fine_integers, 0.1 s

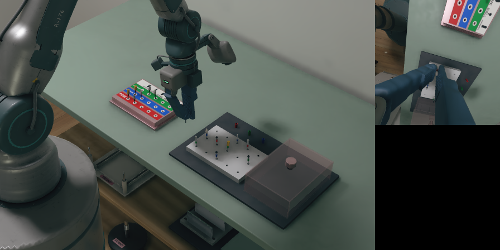R 464 -92 101, -1 -11 -99, 100 -9 0, 5. Camera -487 -834 1081, 60 47 -64, 62 -78 1
46412,-9189,10096,22579,20703,-1201,465

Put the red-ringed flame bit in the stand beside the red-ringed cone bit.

47124,-3696,9985,22667,20777,-920,0
